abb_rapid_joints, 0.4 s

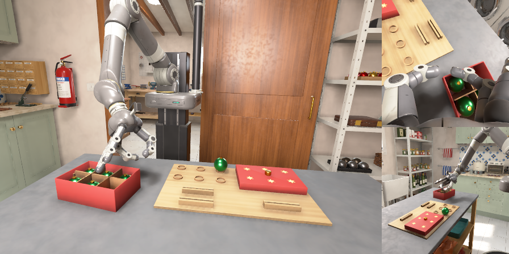R joints 20 42 17 114 70 35 -64, 646 115 114, 36 60 -71, 89 -46 7, 21, tips 0 -23 158, 30 124 157, 0 21 160, -30 125 157. Torso joints 854. Camera 1202 390 370, -95 -20 -24, -21 98 3
MoveAbsJ [20.2,42.0,16.8,113.8,69.6,35.0,-64.4], vmax, fine, tool0;
g_MoveTo 20.7;
Set_thumb [0.0,-23.4,157.8];
Set_index [30.3,124.3,157.3];
Set_middle [0.0,20.6,160.2];
Set_ring [-30.3,124.6,157.1];
Set_torso [854.4];

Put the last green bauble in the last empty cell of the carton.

MoveAbsJ [22.8,43.3,25.1,124.7,94.2,36.7,-91.3], vmax, fine, tool0;
Set_thumb [0.0,-23.8,157.9];
Set_index [30.3,124.5,157.2];
Set_middle [0.0,20.7,160.2];
Set_ring [-30.3,124.6,157.3];
